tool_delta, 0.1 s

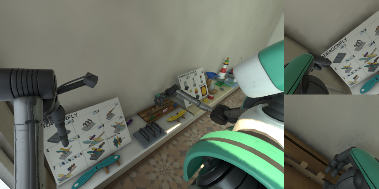R 166 629 886, 1 100 1, -63 -1 77, 16, tips 15 31 124, 24 62 126, 6 62 125, -10 40 66, -22 39 59. L -228 294 274, 0 100 0, 63 0 -77, 96, tips 15 12 123, 21 -106 124, 4 -106 125, -13 -107 122, -28 -104 102. Base. Camera 1498, 2 51 86, 100 -4 0

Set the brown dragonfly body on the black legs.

R500500514500500500499t500501500i500499500m500499500r500500500l500500500 L500500500
